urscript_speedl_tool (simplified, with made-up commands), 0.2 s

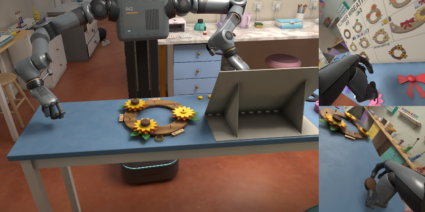R -442 562 908, -1 100 -1, 76 0 -65, 19, tips 17 22 108, 26 69 109, 6 45 63, -13 42 57. L 344 517 1084, 0 100 0, -70 0 71, 12, tips 17 -26 107, 26 -66 109, 6 -43 75, -13 -41 67. Base. Camera 603, -1 49 87, 100 2 0

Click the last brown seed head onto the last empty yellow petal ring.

right: speedl(in_tool([0.155, 0.163, -0.030, 0.00, 0.00, 0.00]), a=5)
right: rq_move(246)
right: set_thumb([0.000, 0.000, 0.000])
right: set_index([0.000, 0.000, 0.000])
right: set_middle([0.000, 0.000, 0.000])
right: set_ring([0.000, 0.000, 0.000])
left: speedl(in_tool([0.000, 0.000, 0.000, 0.00, 0.00, 0.00]), a=5)
left: rq_move(222)
left: set_thumb([0.000, 0.000, 0.000])
left: set_index([0.000, 0.000, 0.000])
left: set_middle([0.000, 0.000, 0.000])
left: set_ring([0.000, 0.000, 0.000])
set_base([0.000, 0.000, 0.00])
